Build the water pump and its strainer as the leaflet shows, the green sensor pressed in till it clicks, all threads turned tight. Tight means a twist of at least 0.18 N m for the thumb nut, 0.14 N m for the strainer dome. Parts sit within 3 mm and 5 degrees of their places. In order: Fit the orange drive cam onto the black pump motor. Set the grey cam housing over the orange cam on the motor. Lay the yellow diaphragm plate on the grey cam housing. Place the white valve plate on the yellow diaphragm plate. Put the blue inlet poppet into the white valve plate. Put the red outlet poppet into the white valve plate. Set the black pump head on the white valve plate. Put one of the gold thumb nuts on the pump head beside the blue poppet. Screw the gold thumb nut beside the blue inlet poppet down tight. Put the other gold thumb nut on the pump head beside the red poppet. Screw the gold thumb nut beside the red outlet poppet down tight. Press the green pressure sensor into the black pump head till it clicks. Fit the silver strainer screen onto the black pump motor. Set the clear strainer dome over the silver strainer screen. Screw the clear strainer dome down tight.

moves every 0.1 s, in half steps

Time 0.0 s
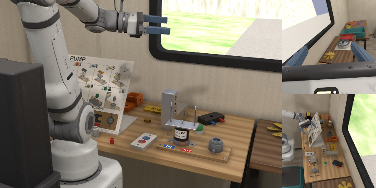C519 R523533516600507501500517401110e442501430

R500500500500500500460
R500502504498500504460
R498506513494498509460
R496512524487496517460
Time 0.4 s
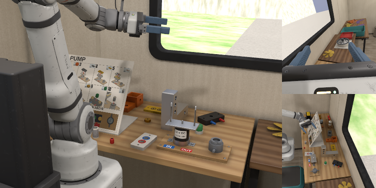C519 R523534518599511502500513401093e443501431

R490516534482494525460
R482522548477490531460
R473528563473484537462
R462532577474476542500
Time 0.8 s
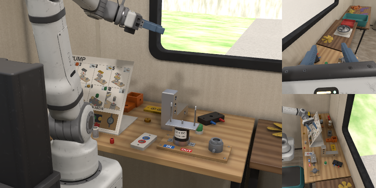C519 R518540530593536506508496400057e445499436

R451534588475468543500
R438536594477462542500
R429534599480458540500
R424530598482454536500
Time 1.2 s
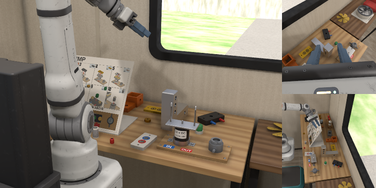C519 R504547551573565522539486409041e448497445

R420526595488454533500
R420520591493456530500
R422514583497458525500
R430510570501464521500
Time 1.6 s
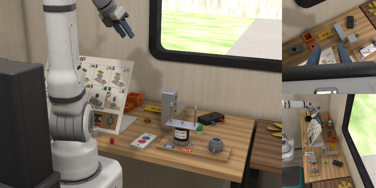C519 R487551569549579537568492427041e450496454

R442506559502470515500
R452502548503474512500
R462502537502480511500
R476500522501488506500
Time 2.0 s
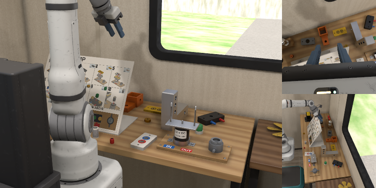C519 R477552579535582545580499440041e451495460

R491500508
hold
hold
R498500501498500501493
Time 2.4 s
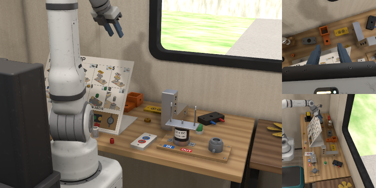C519 R477552580534582546581500441041e451495460

R489504505491502505500
R475512508484504508500
R457518517474504511500
R438522526467508515500
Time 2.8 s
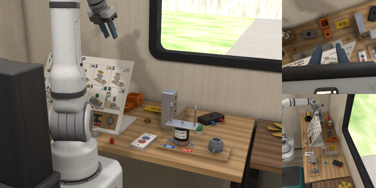C519 R470555582529590532579496439034e451495468

R422528538467512515500
R409532551471516513500
R404534558475520506500
R406536562481522500500
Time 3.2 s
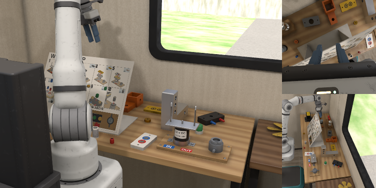C519 R450562593526596509570488430034e448500493

R414538562489520493500
R421538559494518487500
R428536555498516485500
R437536555502516485500
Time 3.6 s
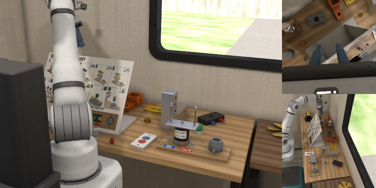C519 R433570606535594501559478422034e438510514

R443536553507514481500
R446536554511510479500
R446536554514506477500
R449538554516502476500
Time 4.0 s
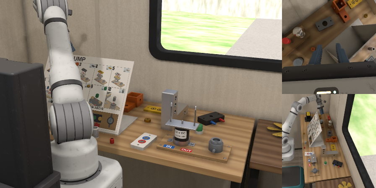C519 R421578618550586505549477416034e427522527

R450540556518494475500
R453540554519488474500
R455544541517484471500
R459552525513482471500
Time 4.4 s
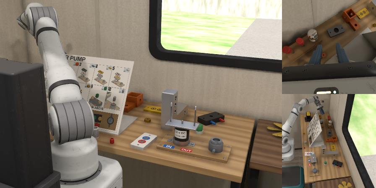C519 R411588628565573521552477418034e416534533

R468566510513488476500
R479574496516496481500
R487600487523502491500
R496586486528504499500
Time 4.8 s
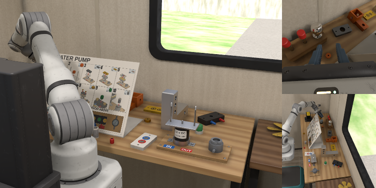C519 R406605628572562531551482416034e409538534

R506574480526502508500
R506570482521498511500
R503558486515496510500
R503542489510496508500
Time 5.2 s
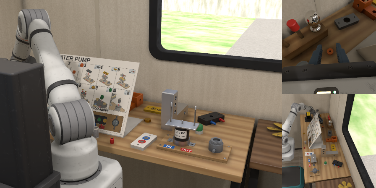C519 R407619624568561541553498415034e409536532

R501524495506498506500
hold
hold
hold
R501516502
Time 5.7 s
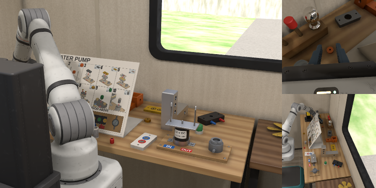C519 R407621624566562542554500416034e409535531

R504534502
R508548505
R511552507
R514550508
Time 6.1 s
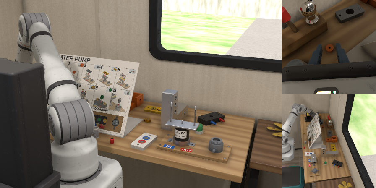C519 R409630625566562542554500416034e408540535

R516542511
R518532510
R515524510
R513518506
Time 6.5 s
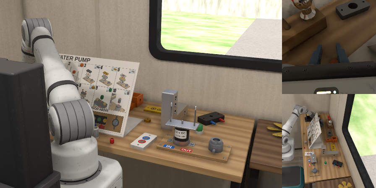C519 R412637627566562542554500416034e409544538

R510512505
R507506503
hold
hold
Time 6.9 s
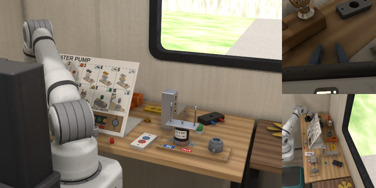C519 R414640628566562542554500416034e410545539

R491488496
R480478491
R469468484
R461466479
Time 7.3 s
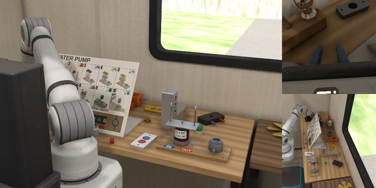C519 R410635626566562542554500416034e408543537

R454470474
R454474474
R458478477
R464486480
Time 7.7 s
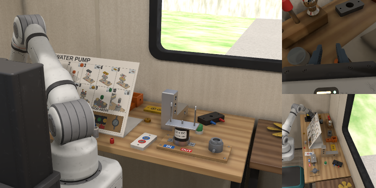C519 R400630621566562543554500416034e404540532

R472492484
R481494488
R490496492
R496498498
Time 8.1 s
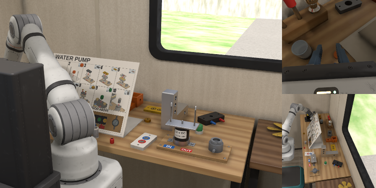C519 R396628618566562542554500416034e402540530

hold
hold
R502510487498500504500
R503522475497500507500
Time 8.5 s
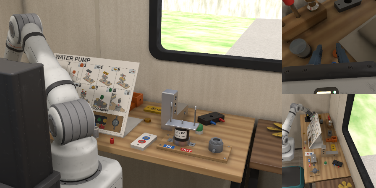C519 R396630616565563542554500416034e402539530

R508530471495500508500
R510534478
R512532488498500504500
R511528498
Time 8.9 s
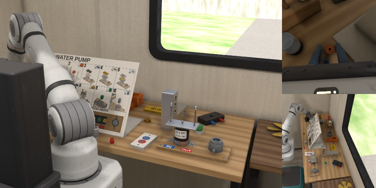C519 R398637612563566541554500416034e403538530

R511522503498500501500
R507516503
hold
R500502500
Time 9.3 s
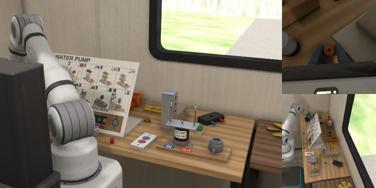C519 R399640613563567540554500416034e403540531

R500500500
hold
R500498500500500500479
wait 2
R500500500
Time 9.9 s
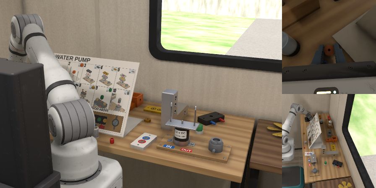C519 R399640613563567540554500416025e403540531

R500498500
R500484500
R500466500
R496446505501498502500
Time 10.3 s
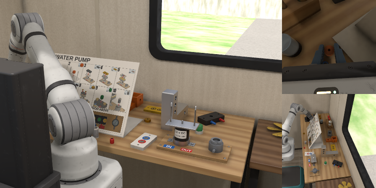C519 R399636613563567540554500416025e404538530

R492432514503496501500
R486424527504494500500
R481422537507492500500
R480418540508492502500
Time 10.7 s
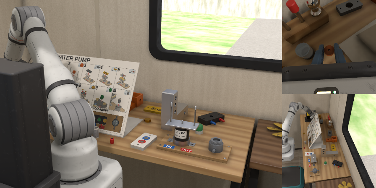C519 R396620618560566545558503418025e406533527

R486414539508494502500
R495408534510498501500
R507404526507502500500
R523408512504510502500
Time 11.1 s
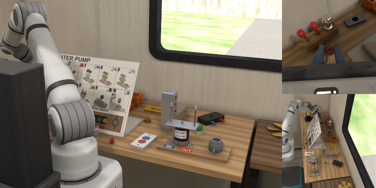C519 R395603625559564550559508420025e409529525

R539416499503516505500
R549426489501520506500
R556432480499524510500
R561436477499528514500
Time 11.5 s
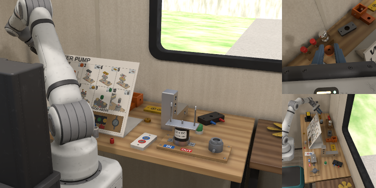C519 R405583623562567542546512412025e416522522

R561440477500532516500
R561446477503532520500
R561450477504532521500
R567452476506536525500
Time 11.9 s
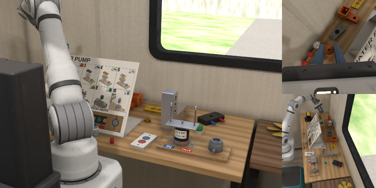C519 R419571618560575528522519404025e424517519

R571458474509542527500
R580464470510548529500
R591468466509554530500
R595474463511558530500
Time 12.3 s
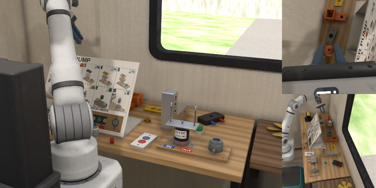C519 R436563612549586514482526405025e435511515

R597478462513560529500
R595482461512560528500
R593486460511562526500
R587492459510562524500
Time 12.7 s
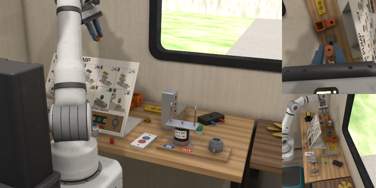C519 R457559604533594504437526427025e447506509

R585494455509562523500
R581494453511562522500
R576496452508562521500
R570498450508564521500
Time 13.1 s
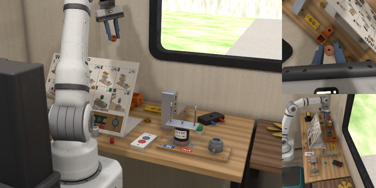C519 R475558593517599499407516467025e455503502

R568498450508564521500
R564498447506562522500
R561498446506562522500
R558498449506564522500
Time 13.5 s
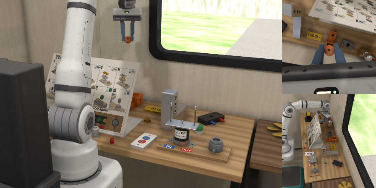C519 R490558582500600501401500515025e461500493

R552496447505564520500
R549496447505564520500
R548496448506562522500
R546496449506562522500
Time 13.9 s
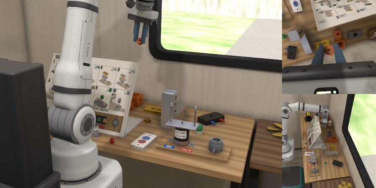C519 R501558571485598510421482559025e463498484

R544496450505564520500
R542496449504564521500
R540496450505562523500
R540496450506562522500
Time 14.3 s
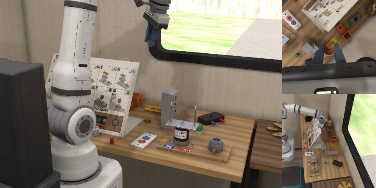C519 R510557560476594523461469587025e463497476

R539496448506562522500
R538498447505562523500
R539500448505562523500
R537504449505562523500
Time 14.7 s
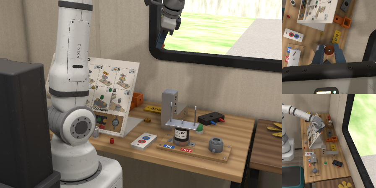C519 R519556548475588539511462592025e460496469

R535508446506562525500
R535512446506562525500
R535518446506562525500
R532526445507560526500
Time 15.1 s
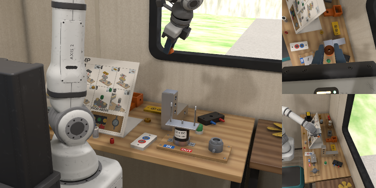C519 R527559536481582554559465573025e455495465

R530534445508560528500
R528548446509560530500
R526560447509560530500
R523578449510556529500
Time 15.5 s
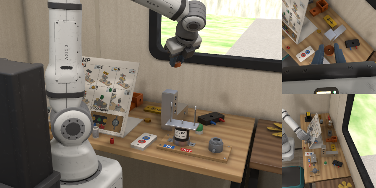C519 R533569524491574567591479536025e453495463

R518594452509552527500
R516598460509544523500
R510594470508536516500
R508586479505528511500
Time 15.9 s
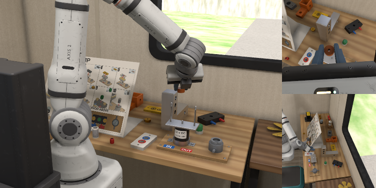C519 R536590516502568573600495502025e460496464

R506578482502524508500
R503568486501518506500
R503556489500514504500
R500542493
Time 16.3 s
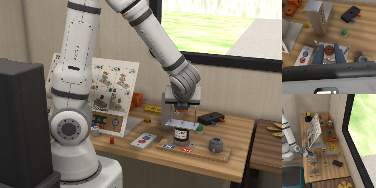C519 R537605512510567574599500487025e470497464

R500532496500504500500
R499518498
hold
hold
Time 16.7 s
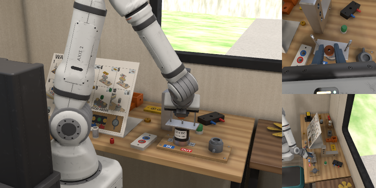C519 R537610512511567574599500485025e473498464

hold
hold
R502500503
R503502505
R505502509
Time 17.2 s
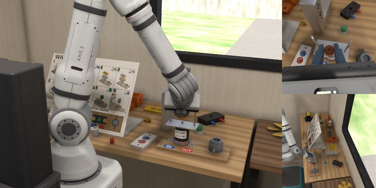C519 R538610512511567574599500486025e474498464

R503502510
R503504510
R504504507
R504504507
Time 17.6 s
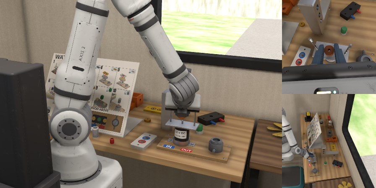C519 R539611514511567574599500486025e475498465

R504506507
R502506508
R502506508
R502508503499500498500
